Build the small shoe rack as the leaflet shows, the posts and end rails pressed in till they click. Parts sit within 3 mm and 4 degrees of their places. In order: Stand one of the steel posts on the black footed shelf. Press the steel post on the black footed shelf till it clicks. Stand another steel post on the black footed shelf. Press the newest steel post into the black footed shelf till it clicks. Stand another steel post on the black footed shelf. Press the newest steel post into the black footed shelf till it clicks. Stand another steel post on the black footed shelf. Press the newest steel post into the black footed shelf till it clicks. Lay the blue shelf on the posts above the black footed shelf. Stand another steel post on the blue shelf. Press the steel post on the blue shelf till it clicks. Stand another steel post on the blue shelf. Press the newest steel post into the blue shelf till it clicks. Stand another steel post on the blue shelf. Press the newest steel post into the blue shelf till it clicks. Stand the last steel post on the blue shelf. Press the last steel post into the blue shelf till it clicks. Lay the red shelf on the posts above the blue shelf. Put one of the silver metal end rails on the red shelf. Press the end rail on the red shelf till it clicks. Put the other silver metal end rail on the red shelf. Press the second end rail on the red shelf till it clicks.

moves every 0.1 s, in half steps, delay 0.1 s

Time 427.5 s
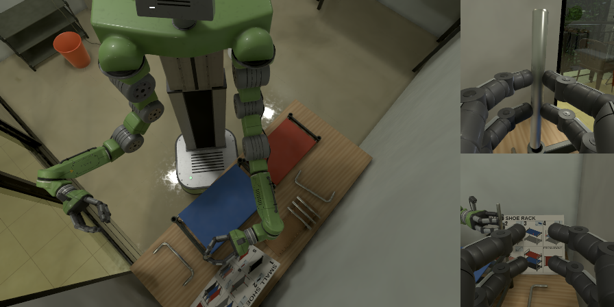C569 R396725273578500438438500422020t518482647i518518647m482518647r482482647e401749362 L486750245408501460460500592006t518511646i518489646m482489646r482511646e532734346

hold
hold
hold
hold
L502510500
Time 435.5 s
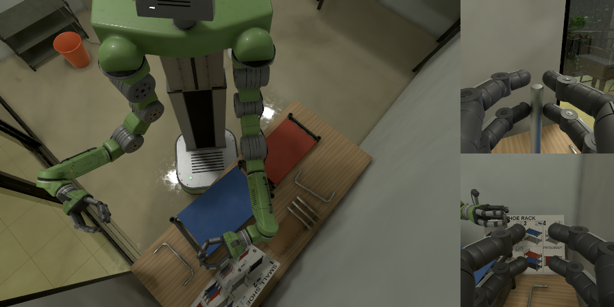C569 R396725272578500438438500422020t518482647i518518647m482518647r482482647e401749362 L481743243409500459459500591009t518511647i518487646m482486647r482513647e529733346

L499536510t500495500i500505500r500499500
L499540510t500493497i500511496m500511496r500491496
L499526506t500486493i500523489m500522490r500482491
Lt500481489i500531483m500530485r500476487
Lm500528485
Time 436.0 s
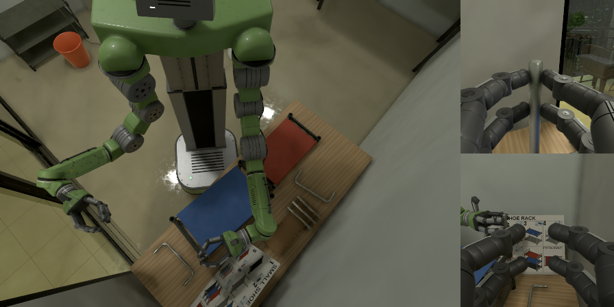C569 R396725273578500438438500422020t518482647i518518647m482518647r482482647e401749362 L481748244409499459459501591007t519509647i518486648m482487647r482509646e529735346

L501508504t499482490
Re500502498 L502494502i500529484e500490498
L502478500r500478489
L502462498
L505460497t500483491i500526486m500525488r500481490
L504474499t500481490i500528485m500527486r500478489
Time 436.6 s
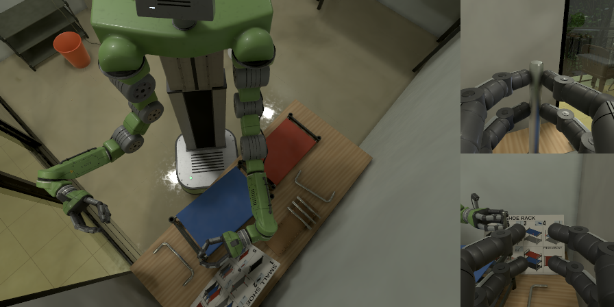C569 R396725272578500438438500422020t518482647i518518647m482518647r482482647e401750362 L481745244409500459459500591006t518510647i518487647m482487647r482509646e529733346

L502488500
hold
Lr500479489
hold
hold
L502504502
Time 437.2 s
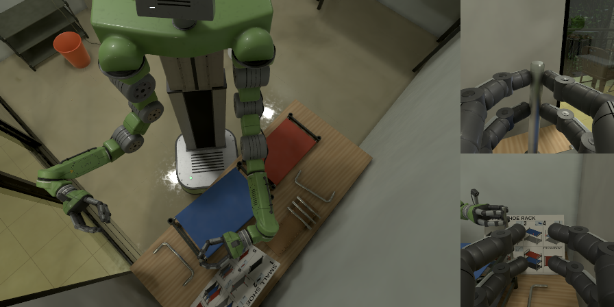C569 R396725272578500438438500422020t518482647i518518647m482518647r482482647e401750362 L482742243409499459459501591006t518510647i518488646m482487647r482509646e529733345

L500510502
L500514502
L500514502
L500514502
L500514500
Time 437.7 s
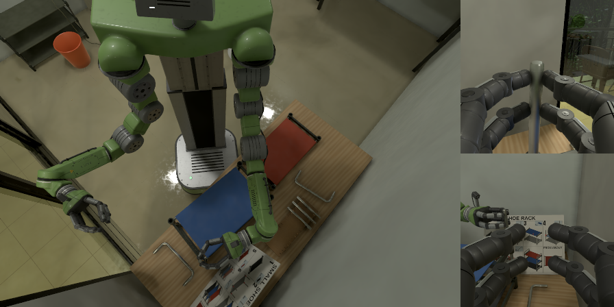C569 R396725272578500438438500422020t518482647i518518647m482518647r482482647e401750362 L481745243409499459459501591006t518510647i518488647m482487647r482509646e529733345

L500514500
L500510502
L500506502
hold
hold
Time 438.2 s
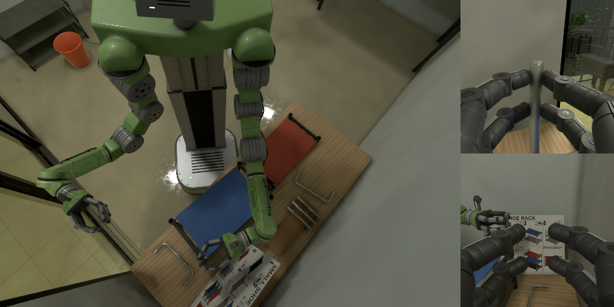C569 R396725272578500438438500422020t518482647i518518647m482518647r482482647e401750362 L481748242409500459459500591006t519510646i518487647m482487647r482510646e529733344

Lt500483491i500525486m500524488r500481491
Lt500492497i500512495m500511496r500491497
Lt500501500i500500501m500500501r500500501
Li500499500m500499500r500501500
Lt500502500i500499500m500499500r500501500
Lt500502500i500499499m500498499r500502499
Lt500504499i500497499m500497499r500504499
Lt500506500i500495499m500495499r500507500
Li500496500m500497500r500505501
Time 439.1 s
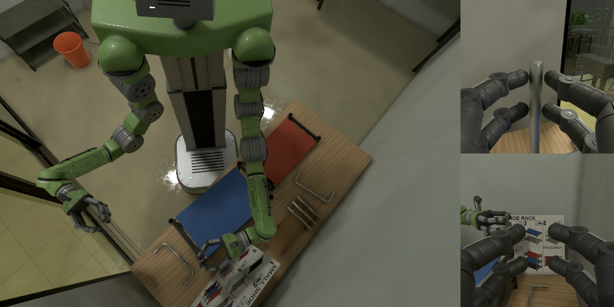C569 R396725272578500438438500422020t518482647i518518647m482518647r482482647e401750362 L481748242409500459459500591015t519515646i518483647m482483647r482514646e529733344

Li500499500m500499500
Lr500501500
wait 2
L519490511
L542480520
L563490527497506492500
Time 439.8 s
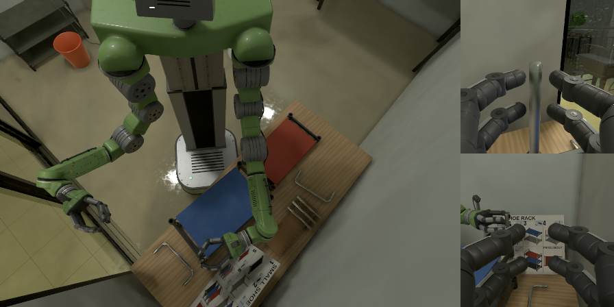C569 R396725272578500438438500422020t518482647i518518647m482518647r482482647e401750362 L482748243409500459459500591021t519518647i518481647m482481647r482518646e529734344

L576512533495514479500
L582530532494518471500
L579540529494520467500
L577544529494520467500
L575542528495520465500
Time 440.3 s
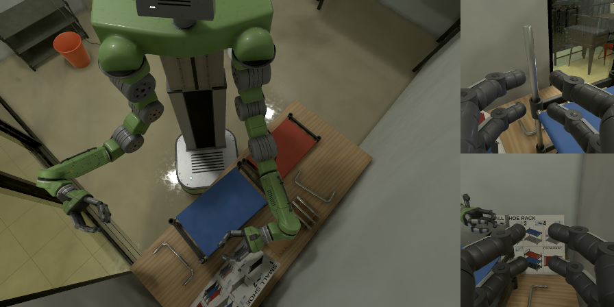C569 R397725272578500438438500422020t518482647i518518647m482518647r482482647e401750362 L502753251406518470472512595021t519518647i518481647m482481647r482518646e538731344

L575542530495520465500
L575540528493520465500
L575542528492520467500
L575542528492520467500
L573544530495520465500
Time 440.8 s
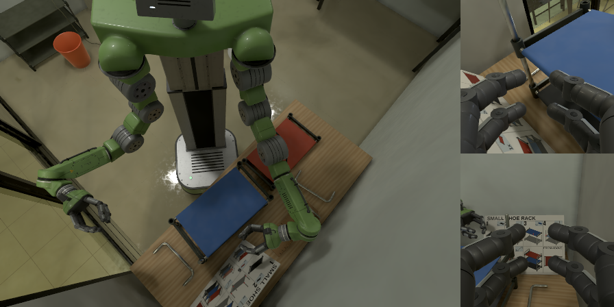C569 R397725273578500438438500422020t518482647i518518647m482518647r482482647e401750362 L522765259412544484494523597021t519518647i518481647m482481647r482518646e546726339

L573542528495520465500
L573542528495520465500
L573542530493520465500
L571542530493520465500
L571542530494520467500
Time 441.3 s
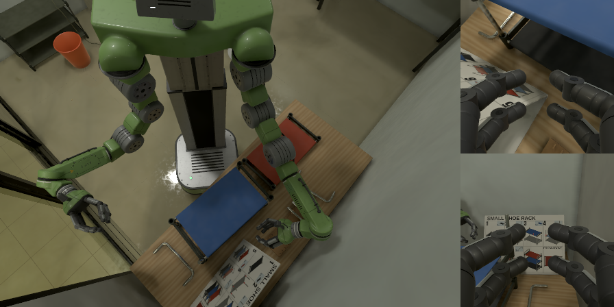C569 R397725272578500438438500422020t518482647i518518647m482518647r482482647e401750362 L542778266427569495519527594021t519518647i518481647m482481647r482518646e552723337

L573542528494520467500
L571544530493518465500
L571542530493518465500
L571544530493520465500
L571544528493520465500
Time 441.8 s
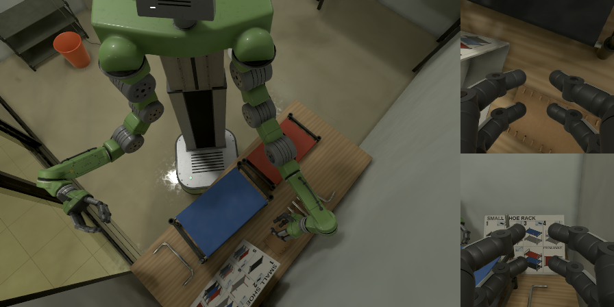C569 R397725272578500438438500422020t518482647i518518647m482518647r482482647e401750362 L561790274451587502543522588021t519518647i518481647m482481647r482518646e554727340

L571544530493520465500
L571544530494518467500
L571546530494518467500
L571546530493520465500
L568546532493520465500
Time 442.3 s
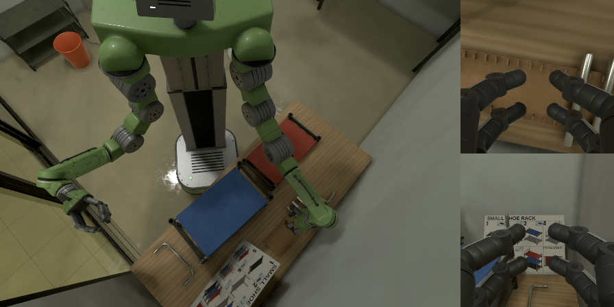C569 R397725273578500438438500422020t518482647i518518647m482518647r482482647e401750362 L581803281479598503563511577021t519518647i518481647m482481647r482518646e554735344

L557538526494516471500
L544530520495512477500
L527518512496508485500
hold
L502500502498500498500
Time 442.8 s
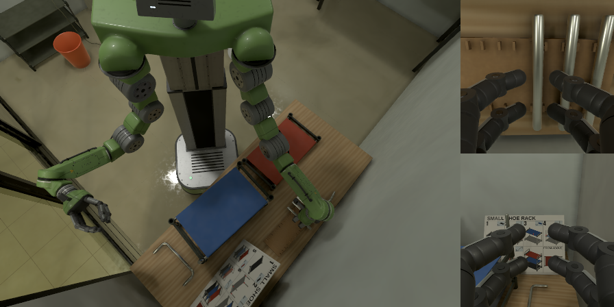C569 R397725273578500438438500422020t518482647i518518647m482518647r482482647e401750362 L594811286499600500573500569021t519518647i518481647m482481647r482518646e552742350

hold
hold
L500508500500498500500
L500524500500496500500
L500530500
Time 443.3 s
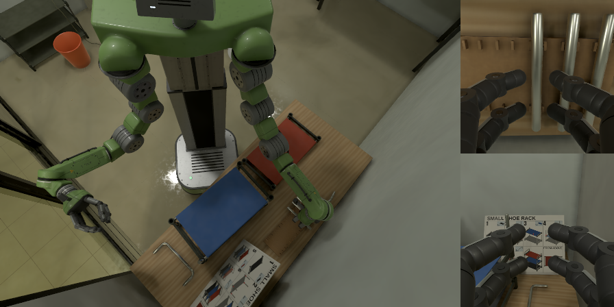C569 R397725273578500438438500422020t518482647i518518647m482518647r482482647e401750362 L594812286500600500572500570021t519518647i518481647m482481647r482518646e552743351

L500530502
L500526500
L500526502
L500516502
Lt500499500i500501500m500501500
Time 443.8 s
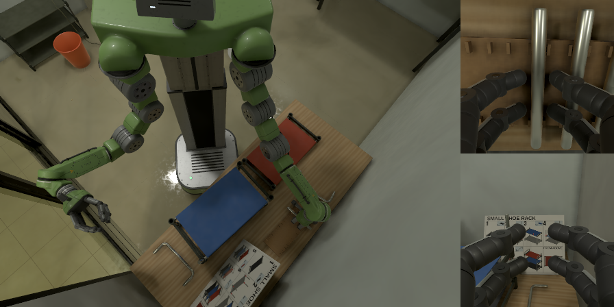C569 R396725273578500438438500422020t518482647i518518647m482518647r482482647e401750362 L594819286500600500571500570020t519518647i518482646m482482646r482518646e552743350

Lt500495500i500505500m500504500r500496500
hold
Lm500505500r500496500
Lt499494500i500505500m500505500r500496500
Li500505500r500496500
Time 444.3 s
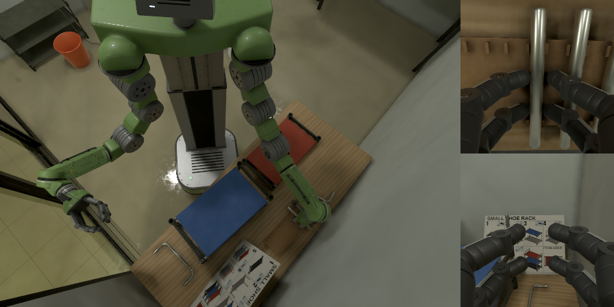C569 R396725273578500438438500422020t518482647i518518647m482518647r482482647e401750362 L594819286500600500571499570014t519516647i518486646m482486646r482514646e553742349

Lt500494500i500505500m500500501r500496500
Lt500498500i500501500m500501500r500499500
L497512504t500491496i500511495m500511495r500489495
Lt500485493i500521490m500521490r500480490
Lt500481490i500526486m500526486r500474486
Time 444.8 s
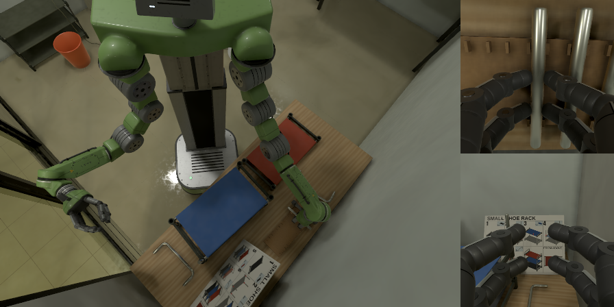C569 R396725273578500438438500422020t518482647i518518647m482518647r482482647e401750362 L594819286500600500571499570008t518512647i518488646m482488646r482512646e553742349

L495490503m500525487r500475487
L495460503498498502500
L486424498494496503500t500483492
L467406493489492509500
L445404488484488514500
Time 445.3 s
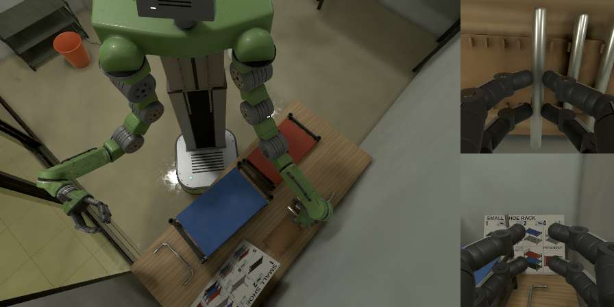C569 R397725272578501438438500422020t518482647i518518647m482518647r482482647e401750362 L592809285499600497570503572006t518511646i518489646m482489646r482511646e551743351

L432410483479486517500e479508521
L424418479477486519500
L422420477477486521500
L422420479479486521500
L420420479479486523500
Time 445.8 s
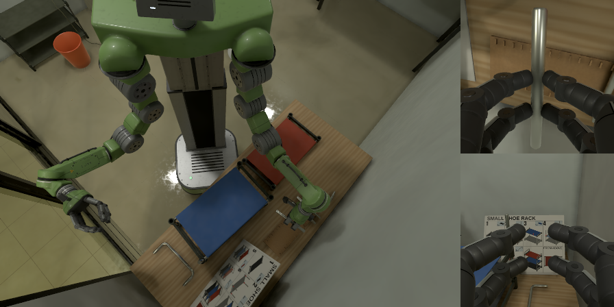C569 R397725273578500438438500422020t518482647i518518647m482518647r482482647e401750362 L575789280487597479560524576006t518511646i518489646m482489646r482511646e545745358

L418424479479486523500
L416424478480488526500
L416426480482490528500
L414428480482492530500
L414432480483492532500
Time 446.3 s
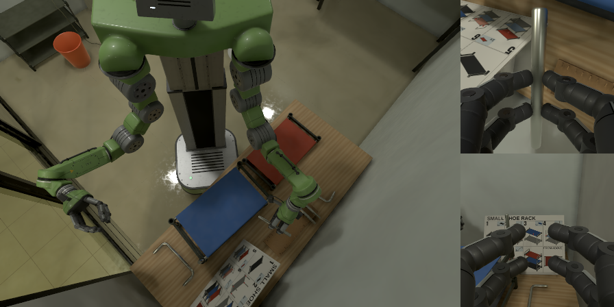C569 R396725273578500438438500422020t518482647i518518647m482518647r482482647e401750362 L551767273470586458541551576006t518511646i518489646m482489646r482511646e539744362

L412434480485494532500
Re500498500 L410438481487494535500e486504500
L407442483491496537500
L407452489495496540500
L406456493497496540500
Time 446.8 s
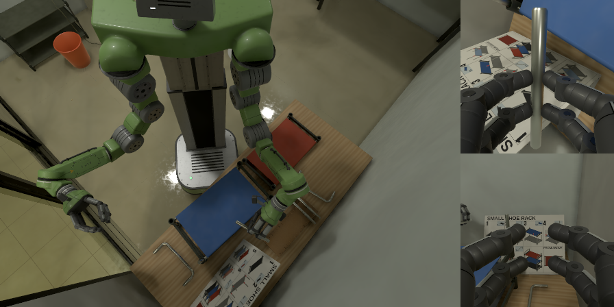C569 R396725273578500438438500422020t518482647i518518647m482518647r482482647e401750362 L527750267450569448519568571006t518511646i518489646m482489646r482511646e535744364

L409464498500496540500
L413472500504496541500
L417480505507496539500
L420486507507496539500
L422490511509496540500
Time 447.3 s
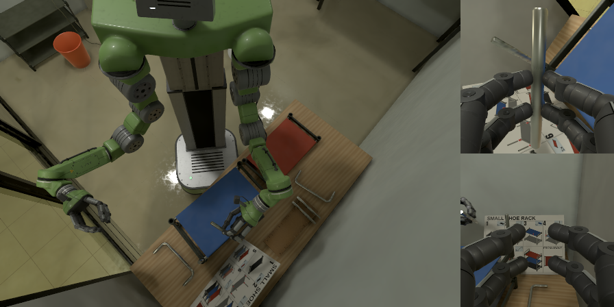C569 R396725273578500438438500422020t518482647i518518647m482518647r482482647e401750362 L502742266431549447491567573006t518511646i518489646m482489646r482511646e530745367

L423494514511496538500
L427498518513496538500
L429502520515496536500
L430504523515496536500
L432506525515494536500
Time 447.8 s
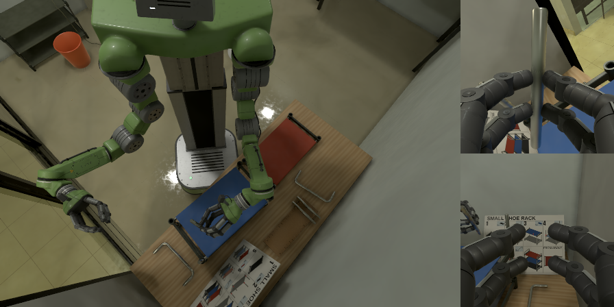C569 R396725273578500438438500422020t518482647i518518647m482518647r482482647e401750362 L482741270420530448467551579006t518511646i518489646m482489646r482511646e525749374

L434510527517494535500
L435512529519494535500
L435514529519494535500
L435514529517492535500
L435514529518492533500
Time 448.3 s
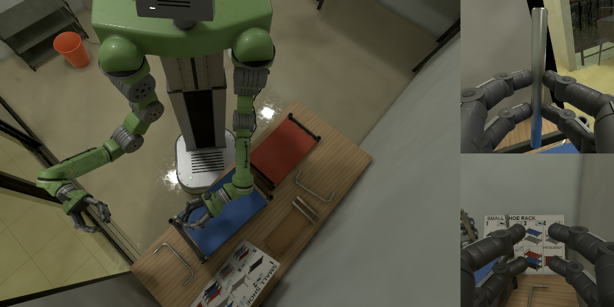C569 R396725273578500438438500422020t518482647i518518647m482518647r482482647e401750362 L464744276416512447450524583006t518511646i518489646m482489646r482511646e522753384

L435518529520494533500
L443524520514496528500
L453536508509496519500
L470528500505498509500
L488512500
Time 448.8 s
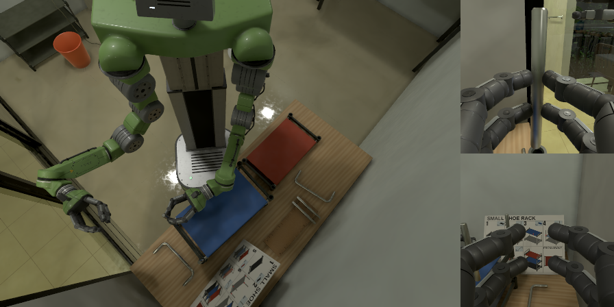C569 R396725273578500438438500422020t518482647i518518647m482518647r482482647e401750362 L448751281418500443443501582006t518511646i518489646m482489646r482511646e522755390

hold
hold
hold
hold
L504510501500500502500
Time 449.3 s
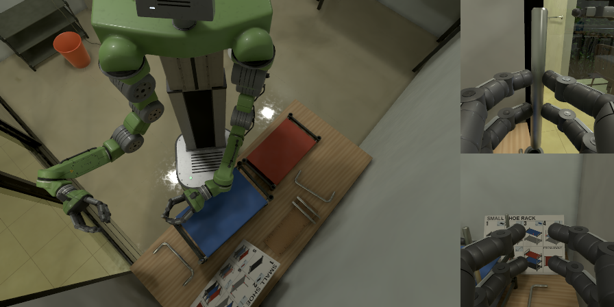C569 R396725273578500438438500422020t518482647i518518647m482518647r482482647e401750362 L448751281418500443443500582006t518511646i518489646m482489646r482511646e521756390

L504522501
L504526501
L504522501
L502522502
L502520502t500487495i500519491m500519492r500481491
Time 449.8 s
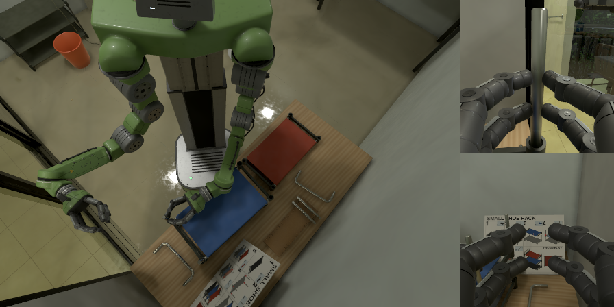C569 R396725272578500438438500422020t518482647i518518647m482518647r482482647e401750362 L448757280418500443443500582006t518511646i518489646m482489646r482511646e521757390

L502512502t500496498i500507497m500507497r500493497
Lt500501500i500499500m500499500r500501500
Li500499500m500499500r500501500
Lt500501500i500498500m500498500r500501500
Lt500502500i500498500m500498500r500502500
Lt500503500i500497500m500497500r500503500
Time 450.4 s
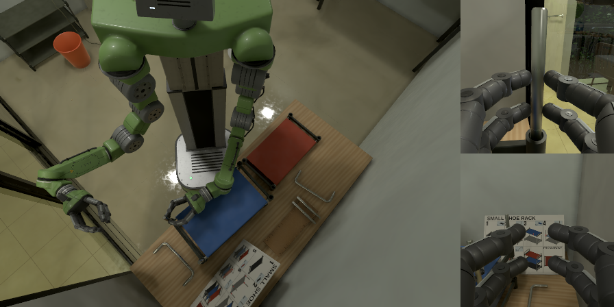C569 R396725273578500438438500422020t518482647i518518647m482518647r482482647e401750362 L448759280418500443443500582010t518513647i518487646m482487646r482513646e521757390

Lm500498500
Lm500498500r500502500
Lt500501500i500499500
L502496502t500501500i500499500m500499500r500501500
L502478502i500499500m500499500r500501500
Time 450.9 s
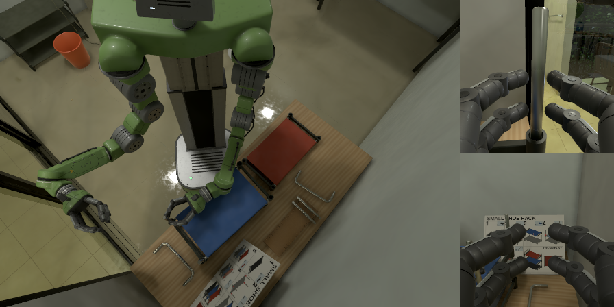C569 R396725272578500438438500422020t518482647i518518647m482518647r482482647e401750362 L448759280418500443443500582016t518516647i518484646m482484646r482516646e521757390

L500456502
L500438502
L500432502
L500440500
L500456500
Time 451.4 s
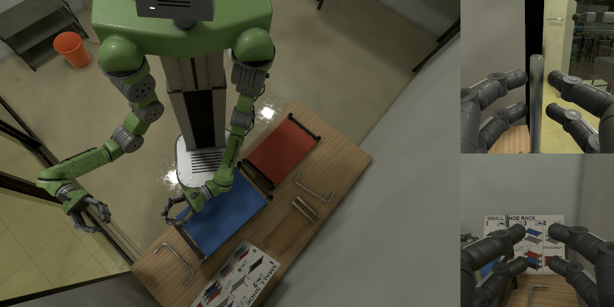C569 R396725273578500438438500422020t518482647i518518647m482518647r482482647e401750362 L448748280418500443443500582018t518517647i518483646m482483646r482517646e521755389

L500476502
L502490502
hold
hold
Lt500497500i500502500m500502500r500498500
L502500502t500495500i500505500m500504500r500496500
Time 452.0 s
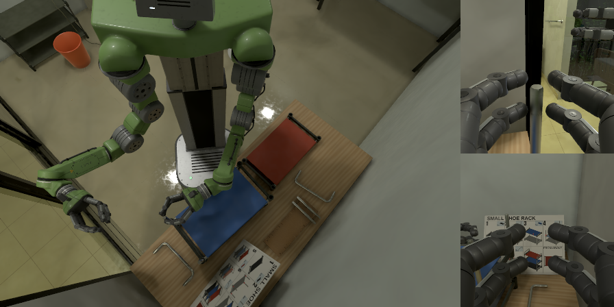C569 R396725272578500438438500422020t518482647i518518647m482518647r482482647e401750362 L448742280418500443443500582018t518517647i518483646m482483646r482517646e521754388

Lt500495500m500504500r500496500
Lt500495500i500505500m500504500r500496500
Lt500495500i500505500m500504500r500495500
Lt500495500i500505500m500500501r500500501
Lt500495500i500505500m500499500r500501500
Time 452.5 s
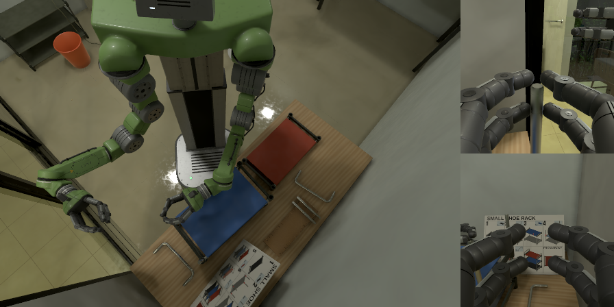C569 R396725272578500438438500422020t518482647i518518647m482518647r482482647e401750362 L447742280418500443443500582003t518509647i518490647m482486647r482513647e521754388

Lt500496500i500505500m500500499
Lt500498499i500503499m500506498r500494498
Lt500493496i500511495m500514495r500486495
L502502502i500512493m500515494r500485494
L499514504t500498499i500503498m500506498r500494498
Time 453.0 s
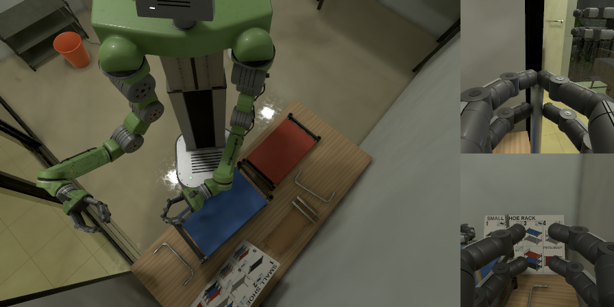C569 R396725273578500438438500422020t518482647i518518647m482518647r482482647e401750362 L447742280418500443443500582000t518505646i518493646m482488646r482512647e521754388

L499530506r500494498
L499542508t500492496i500511494m500514494r500485494
L501550508t499486492i500521488m500524488r500476488
L499550506t499484491i500525486m500527486r500473486
hold
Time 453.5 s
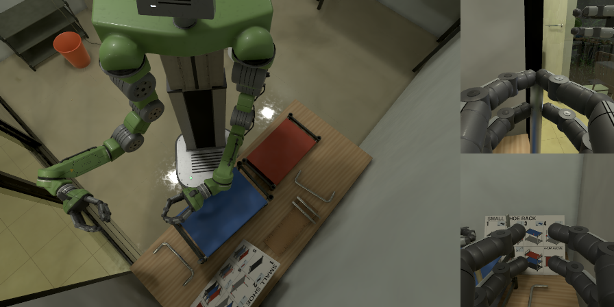C569 R397725273578500438438499422020t518482647i518518647m482518647r482482647e401749362 L447743280418496443443501582000t520504645i518493646m482488646r482511646e521755389

hold
L501546504
L502532502
L502516500
L502502500
L502490500t499486492
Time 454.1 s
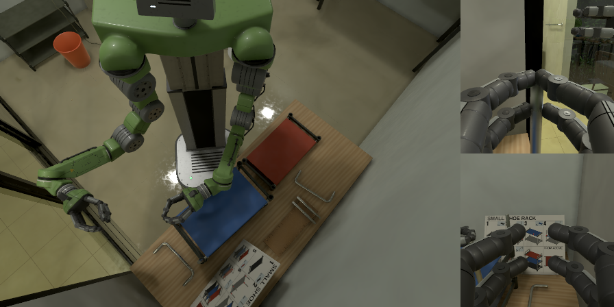C569 R397725273578500438438500422020t518482647i518518647m482518647r482482647e401750362 L447743280418498443443501582000t519504645i518493646m482488646r482511646e521755389

L502488500
Lt499488494i500520489m500522489r500477489
Lt499487493i500522488m500525488r500475487
Lt499486492i500524487m500526487r500474486
hold
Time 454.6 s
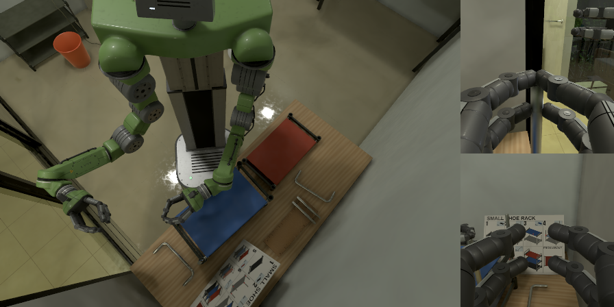C569 R396725272578500438438500422020t518482647i518518647m482518647r482482647e401750362 L447742280418500443443500582000t519504645i518493646m482488646r482511647e521754389

hold
L502504502
L502508502i500523487
Lt499493495i500516491m500518491r500481490
Lt499505499i500500498m500504497r500495497
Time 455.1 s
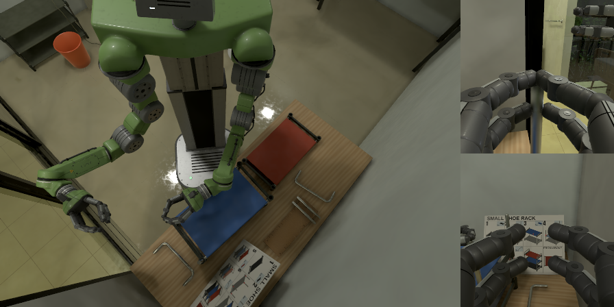C569 R396725272578500438438500422020t518482647i518518647m482518647r482482647e401750362 L447743280418500443443500582000t519504645i518493646m482489646r482511647e521754389

Lt500513501i500489501m500494500r500506500
L502500502t500513502i500488502m500492501r500507500
Lt500512502i500488502m500492501r500507500
Lt500505501i500494501m500496501r500504500
Lt500501500i500498500m500499500r500501500
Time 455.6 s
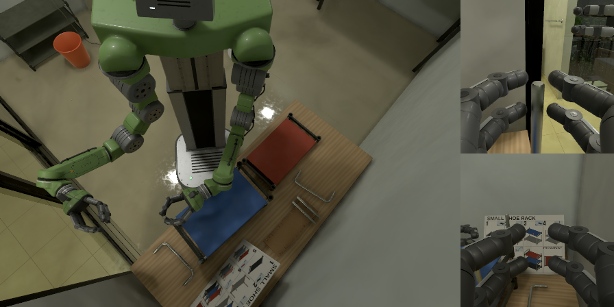C569 R396725272578500438438500422020t518482647i518518647m482518647r482482647e401750362 L447743280418500443443500582021t519519646i518482647m482481647r482519646e521754389

L505496505m500501500r500499500
L524488515
L548482521502498500500i500501500r500500501
L566490491509494495500t500496499i500507498m500507498r500494498
L575504452518490488500t500499500i500501500m500501500r500499500
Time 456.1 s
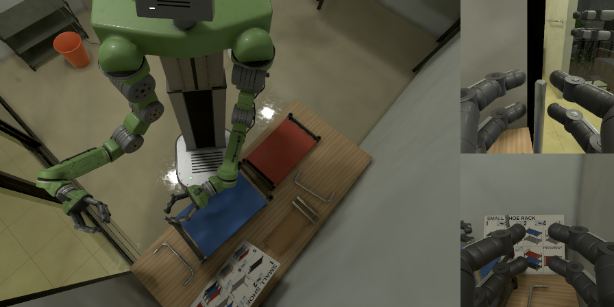C569 R396725272578500438438500422020t518482647i518518647m482518647r482482647e401750362 L454741282418501442442499582021t519519646i518482647m482482647r482519647e522754392

L580514430522488487500
L585520429524486487500
L591524438524484487500
L598526451526482487500i500499500m500499500
L600530465526482489500
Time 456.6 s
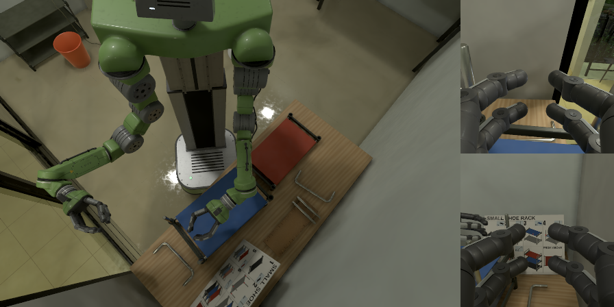C569 R396725272578500438438500422020t518482647i518518647m482518647r482482647e401750362 L476746265427522436433490573019t519518646i518483647m482483647r482517646e522750381

L603532474526482489500
L603536482528482490500
L605536486527480492500
L604542494529478494500
L603544500529478494500
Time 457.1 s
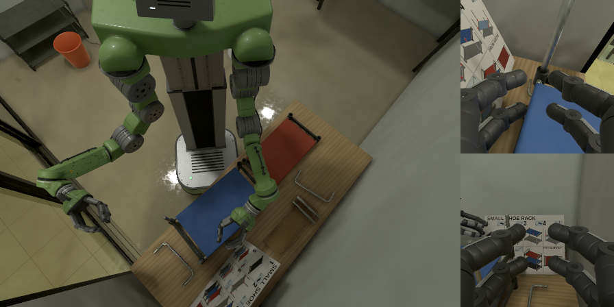C569 R396725272578500438438500422020t518482647i518518647m482518647r482482647e401750362 L503757259440544433421479557019t519518646i518482647m482482647r482517646e526747375

L602544506529478494500
L601544512529476494500
L601546516531474494500
L599548518531474494500
L594548519529474494500
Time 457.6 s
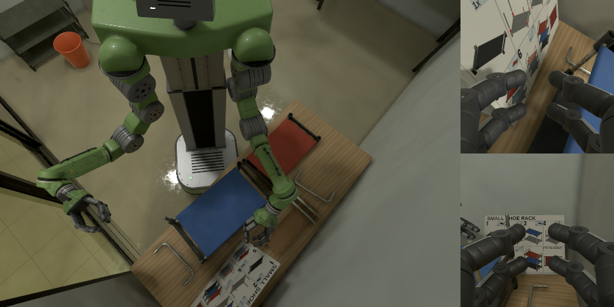C569 R396725273578500438438500422020t518482647i518518647m482518647r482482647e401750362 L531770261456564437410470532019t519518646i518482647m482482647r482517646e531744372

L592548523529474496500
L587546526531474496500
L585546528531474496500
Re500498500 L581546527529472496500e519498482
L579544529529472496500
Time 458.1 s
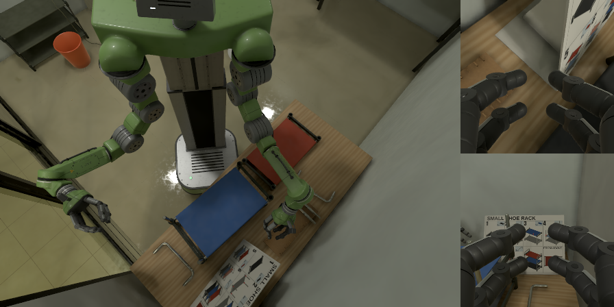C569 R397725273578500438438500422020t518482647i518518647m482518647r482482647e401750362 L554783268472581448405468502019t519518646i518482647m482482647r482517646e536741369

L575540530527472496500
L572542534529472496500
L568542536529472494500
L566538535527472494500
L566538537527472494500
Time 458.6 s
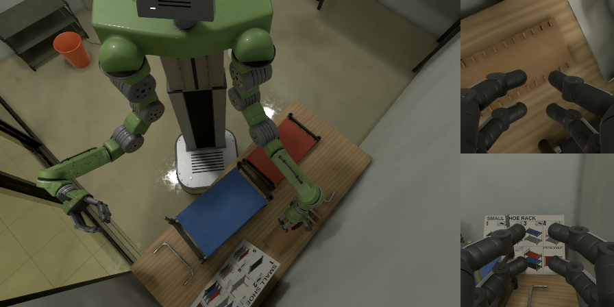C569 R397725273578500438438500422020t518482647i518518647m482518647r482482647e401749362 L574795276486593465408475471019t519518646i518482647m482482647r482517646e542739364

L566538537527470494500
L564536537527470494500
L562536537527472496500
L561536539527472496500
L558534536525472493500
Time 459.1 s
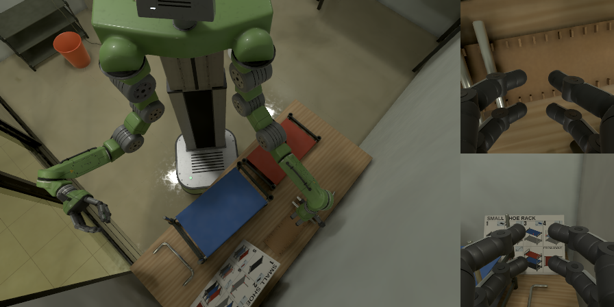C569 R397725273578500438438500422020t518482647i518518647m482518647r482482647e401749362 L591805287496599487419489443019t519518646i518482647m482482647r482517646e548736358

L546526531521478495500
L531518522515484496500
L516508512
hold
hold
